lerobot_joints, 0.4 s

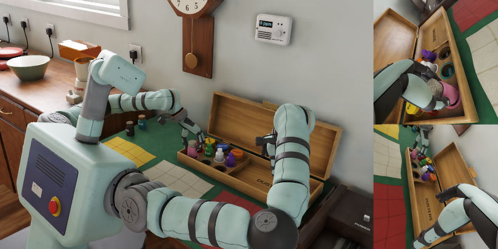R joints 4 102 43 108 146 -88 9, 480 -350 202, 0 0 -100, 70 72 0, 81, tips 13 -10 103, 18 89 104, 3 90 105. L joints 91 50 -53 103 102 -79 30, 572 20 66, 0 0 -100, -45 89 0, 29, tips 12 -18 105, 18 -59 105, 3 -59 105. Torso joints 81. Base. Camera -282 -744 733, 66 61 -45, 68 -73 0
{"right_j1.pos": 4.5, "right_j2.pos": 102.0, "right_j3.pos": 42.8, "right_j4.pos": 108.0, "right_j5.pos": 145.6, "right_j6.pos": -88.1, "right_j7.pos": 8.8, "right_grip.pos": 100, "right_thumb_x.pos": 12.6, "right_thumb_y.pos": -10.4, "right_thumb_z.pos": 103.3, "right_index_x.pos": 17.8, "right_index_y.pos": 89.0, "right_index_z.pos": 104.3, "right_middle_x.pos": 3.4, "right_middle_y.pos": 89.6, "right_middle_z.pos": 105.3, "left_j1.pos": 91.4, "left_j2.pos": 50.2, "left_j3.pos": -52.9, "left_j4.pos": 102.9, "left_j5.pos": 102.4, "left_j6.pos": -78.8, "left_j7.pos": 29.5, "left_grip.pos": 36, "left_thumb_x.pos": 12.5, "left_thumb_y.pos": -17.7, "left_thumb_z.pos": 104.5, "left_index_x.pos": 17.6, "left_index_y.pos": -59.2, "left_index_z.pos": 105.2, "left_middle_x.pos": 2.8, "left_middle_y.pos": -59.3, "left_middle_z.pos": 105.5, "t1.pos": 80.8, "forward.pos": 0.0, "left.pos": 0.0, "turn_left.pos": 0.0}

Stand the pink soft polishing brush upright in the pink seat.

{"right_j1.pos": 4.5, "right_j2.pos": 102.0, "right_j3.pos": 42.8, "right_j4.pos": 108.0, "right_j5.pos": 145.6, "right_j6.pos": -88.1, "right_j7.pos": 8.8, "right_grip.pos": 100, "right_thumb_x.pos": 12.6, "right_thumb_y.pos": -10.3, "right_thumb_z.pos": 103.3, "right_index_x.pos": 17.8, "right_index_y.pos": 89.0, "right_index_z.pos": 104.3, "right_middle_x.pos": 3.4, "right_middle_y.pos": 89.6, "right_middle_z.pos": 105.3, "left_j1.pos": 90.3, "left_j2.pos": 50.0, "left_j3.pos": -53.2, "left_j4.pos": 103.2, "left_j5.pos": 100.3, "left_j6.pos": -77.8, "left_j7.pos": 29.7, "left_grip.pos": 17, "left_thumb_x.pos": 13.0, "left_thumb_y.pos": -31.7, "left_thumb_z.pos": 101.5, "left_index_x.pos": 17.7, "left_index_y.pos": -50.7, "left_index_z.pos": 102.9, "left_middle_x.pos": 3.2, "left_middle_y.pos": -53.9, "left_middle_z.pos": 104.0, "t1.pos": 80.8, "forward.pos": -0.1, "left.pos": 0.1, "turn_left.pos": 0.0}
